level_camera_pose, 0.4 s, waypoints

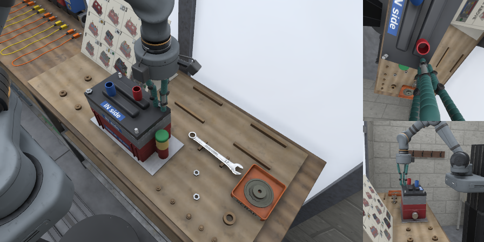R -46 521 439, 0 100 0, -43 0 90, 16. Base. Camera 1560, 2 81 59, 100 -2 0
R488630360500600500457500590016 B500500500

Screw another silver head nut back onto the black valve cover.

R488630360500600500458500591027
